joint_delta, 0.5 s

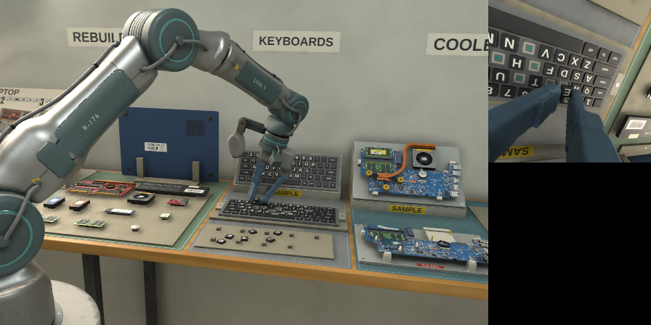R joints 10 43 76 15 72 -42, 646 -46 36, -13 27 -95, -42 86 30, 14. Torso joints 27. Base. Camera -217 -658 427, 77 58 -27, 60 -80 2

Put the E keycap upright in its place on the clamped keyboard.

R500504506501491497498
